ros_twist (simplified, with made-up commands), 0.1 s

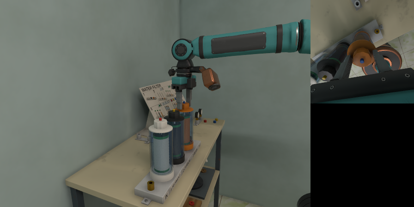R 558 133 221, 0 0 -100, -5 -100 0, 54. Camera 119 827 421, 64 -74 -23, -76 -65 -3

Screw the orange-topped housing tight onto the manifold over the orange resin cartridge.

twist: {linear: {x: 0.003, y: 0.007, z: -0.002}, angular: {x: -0.01, y: 0.01, z: 0.08}}
gripper: {position: 0.014}
